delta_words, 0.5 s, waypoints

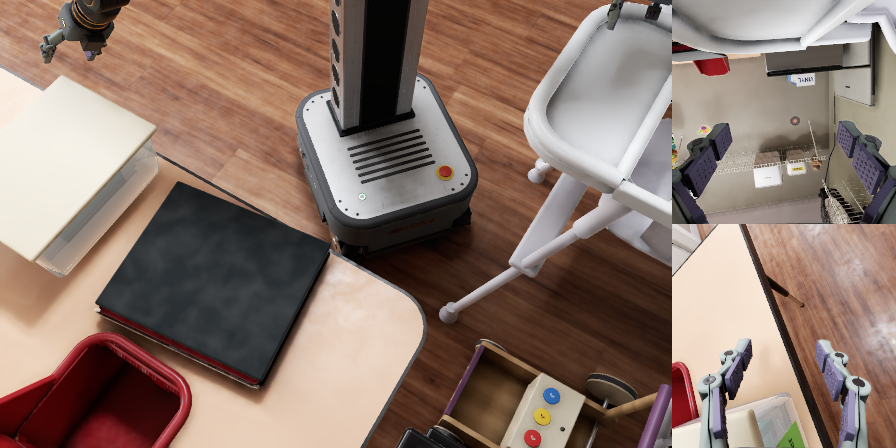R -509 882 842, -59 80 14, 74 45 50, 69. L 522 769 772, -43 16 -89, 89 -7 -45, 106. Camera 994, 0 88 47, 100 0 0

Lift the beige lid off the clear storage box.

R right 32 down 16 near 7 tipnear 17 ccw 10 tipleft 13 close 33 L right 0
